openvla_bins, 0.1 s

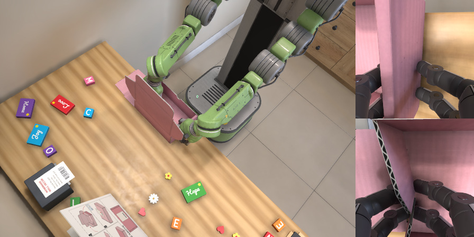R -127 -87 1290, -21 41 88, 69 71 -16, 0, tips 19 -8 146, 18 5 145, -18 2 143, -18 -11 145. L 13 62 1224, -37 16 91, 60 80 11, 7, tips 19 9 146, 18 -14 145, -18 -15 145, -18 8 145. Base. Camera 1140, 13 -44 -89

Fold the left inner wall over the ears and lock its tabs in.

128 128 128 128 128 128 0 128 128 128 128 128 128 128 128 128 128 128 128 128 128 128 128 128 128 0 128 128 128 128 128 128 128 128 128 128 128 128 128 128 128
